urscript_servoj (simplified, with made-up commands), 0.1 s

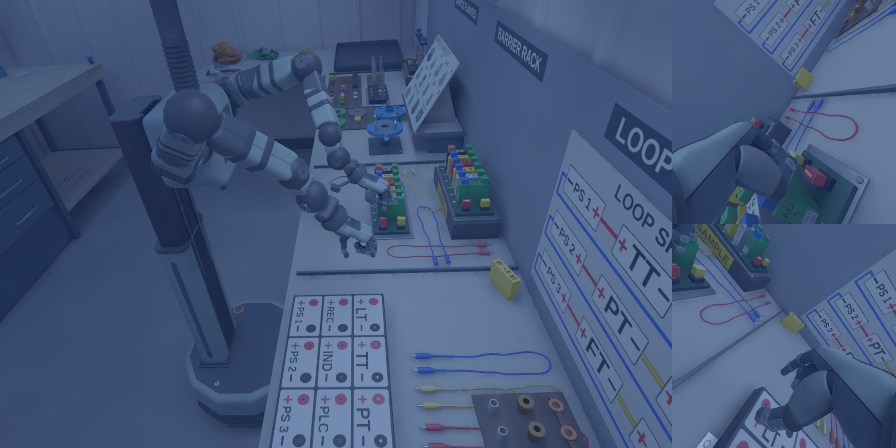R joints 148 41 5 119 19 12 -34, 495 -322 148, 0 0 -100, 100 -1 0, 34, tips 13 7 104, 13 71 105, 5 37 62, -8 33 56. L joints 111 -3 44 93 30 32 -13, 567 -49 90, 23 -8 -97, -93 29 -24, 0, tips 21 -40 70, 15 -43 105, 5 -37 66, -8 -34 61. Torso joints 787. Base. Camera 505 -1076 796, -7 80 -59, 100 3 -7
right: servoj([2.5810, 0.7218, 0.0786, 2.0766, 0.3255, 0.2170, -0.5916])
right: rq_move(148)
right: set_thumb([0.013, 0.007, 0.104])
right: set_index([0.013, 0.071, 0.105])
right: set_middle([0.005, 0.037, 0.062])
right: set_ring([-0.008, 0.033, 0.056])
left: servoj([1.9326, -0.0510, 0.7640, 1.6303, 0.5317, 0.5565, -0.2250])
left: rq_move(255)
left: set_thumb([0.021, -0.040, 0.070])
left: set_index([0.015, -0.043, 0.105])
left: set_middle([0.005, -0.037, 0.066])
left: set_ring([-0.008, -0.034, 0.061])
set_torso([0.787])
set_base([0.000, 0.000, 0.0000])

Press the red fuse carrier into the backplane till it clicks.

right: set_ring([-0.008, 0.034, 0.055])
left: servoj([1.9280, -0.0526, 0.7613, 1.6272, 0.5287, 0.5588, -0.2264])
left: set_thumb([0.019, -0.038, 0.068])
left: set_index([0.015, -0.040, 0.105])
left: set_middle([0.005, -0.036, 0.063])
left: set_ring([-0.008, -0.033, 0.056])
set_base([0.000, 0.000, 0.0003])
